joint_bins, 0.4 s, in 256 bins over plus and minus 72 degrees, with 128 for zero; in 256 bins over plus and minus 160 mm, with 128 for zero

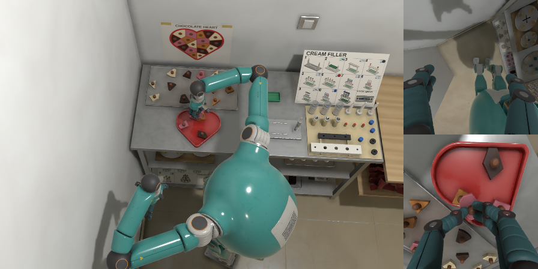R joints 70 90 -36 123 95 -93 -23, 419 -314 880, 1 -1 -100, 23 97 -1, 6, tips 0 -12 145, 12 11 146, -12 11 147. L joints 108 84 -39 137 -55 105 -3, 309 208 1023, 0 0 -100, 0 -100 0, 126, tips 0 75 145, 12 -74 147, -12 -74 147. Torso joints 388. Base. Camera -99 534 2661, 22 -38 -90, -86 -51 0

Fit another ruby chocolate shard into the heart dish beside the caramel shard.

122 135 131 141 130 134 104 0 128 128 128 128 128 128 128 128 128 128 128 128 128 128 128 128 255 128 128 128 128 128 128 128 128 128 128 128 128 128
